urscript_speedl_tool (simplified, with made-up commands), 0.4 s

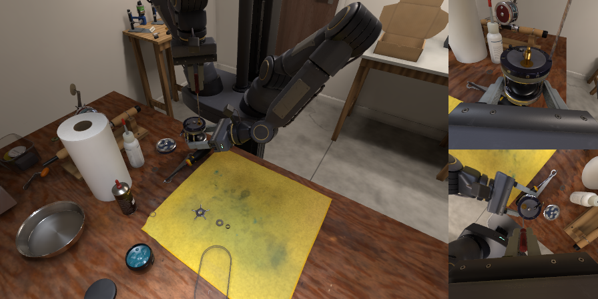R -78 350 632, 0 100 0, -98 0 -22, 11. L -89 521 606, -91 34 25, 27 0 96, 69. Base. Camera 594, 0 69 73, 100 0 0

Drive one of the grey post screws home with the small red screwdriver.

right: speedl(in_tool([-0.002, 0.005, 0.009, 0.00, 0.00, 1.56]), a=5)
right: rq_move(255)
left: speedl(in_tool([0.000, 0.000, 0.000, 0.00, 0.00, 0.00]), a=5)
left: rq_move(117)
set_base([0.000, 0.000, 0.000])
